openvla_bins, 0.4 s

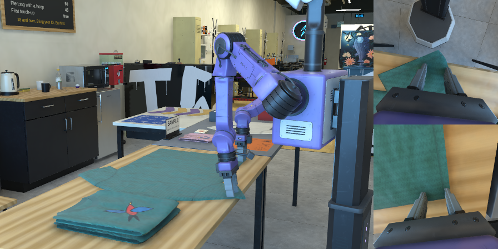R 274 165 2036, 0 98 18, 39 -17 91, 44. L 172 253 1549, 16 98 12, -39 17 -91, 44. Base. Camera 1346, 0 -98 -18

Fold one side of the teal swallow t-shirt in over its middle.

128 129 127 128 128 128 104 128 129 128 128 128 127 102 128 128 128
